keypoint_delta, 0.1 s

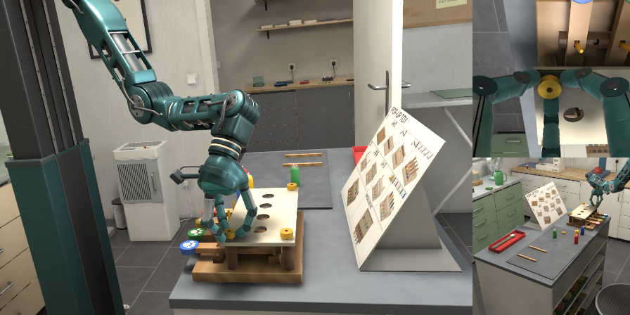R -51 356 707, 0 100 2, 64 -1 77, 26, tips 0 -23 152, 18 10 152, -18 11 152. Base. Camera 466, -3 28 96, 100 10 0

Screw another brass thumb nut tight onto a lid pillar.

R500500500521500484479500513t500500500i501500500m499501499 B500500500
